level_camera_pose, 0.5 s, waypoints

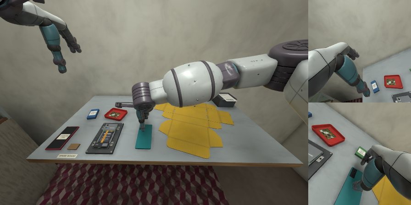R -59 405 439, 0 100 -3, 2 3 100, 44, tips 21 11 153, 23 96 142, 8 54 93. L -322 58 423, -7 94 34, 13 35 -93, 119, tips 22 14 152, 30 -130 154, 6 -130 154. Base. Camera 1249, 0 52 85, 100 0 0
R485601360500600497502503600044t500500500i500500500m500500500 L420514356493594534513535407119t500500500i500500500m500500500 B500500500

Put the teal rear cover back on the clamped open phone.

R489602362500600497502503600032t502510485i501497494m500500499 L419515356493594534513535407119
